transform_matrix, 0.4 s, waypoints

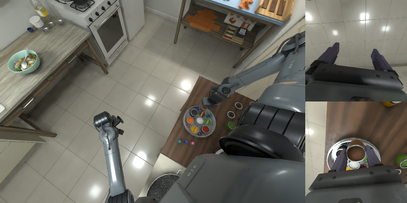R 125 -513 96, 0 0 -100, -72 -70 0, 53. L 462 33 149, 0 0 -100, 0 100 0, 94. Base. Camera 199 -40 940, 25 -26 -93, -72 -69 0
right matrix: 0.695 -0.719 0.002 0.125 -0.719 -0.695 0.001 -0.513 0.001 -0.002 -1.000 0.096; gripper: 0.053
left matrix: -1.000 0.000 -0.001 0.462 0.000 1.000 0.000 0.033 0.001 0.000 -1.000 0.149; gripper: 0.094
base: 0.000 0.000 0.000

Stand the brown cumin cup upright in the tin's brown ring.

right matrix: 0.696 -0.718 0.002 0.095 -0.718 -0.696 0.003 -0.496 -0.001 -0.004 -1.000 0.092; gripper: 0.047
left matrix: -1.000 0.000 0.000 0.462 0.000 1.000 0.000 0.033 0.000 0.000 -1.000 0.149
